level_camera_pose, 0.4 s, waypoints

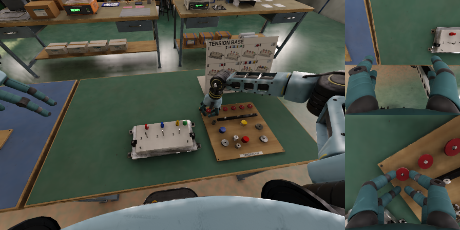R 196 550 407, 0 100 0, 94 0 -35, 22, tips 19 -19 131, 19 19 131, -19 11 129, -19 -11 129. L -401 260 202, 0 100 0, 99 0 13, 112, tips 19 66 131, 19 -66 131, -19 -66 131, -19 66 131. Base. Camera 570, 0 82 58, 100 0 0
R549637352500600500594500465022t500500500i500500500m500500500r500500500 L400565300500600500599500513112t500500500i500500500m500500500r500500500 B500500500

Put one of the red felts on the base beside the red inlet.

R537623345500600500597500477007t500504499i500494498m500501501r500497500
